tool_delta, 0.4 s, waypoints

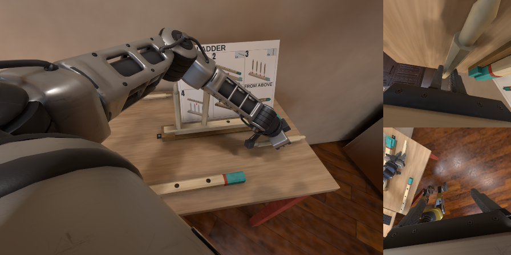R 433 9 -25, 0 100 0, 77 0 -64, 110. L 331 485 351, 65 74 17, -19 -6 98, 20. Base. Head 40 50. Camera 535, 0 77 64, 100 0 0

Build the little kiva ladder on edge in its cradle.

R500500500 L500535443483553536480 B500500500 E499500
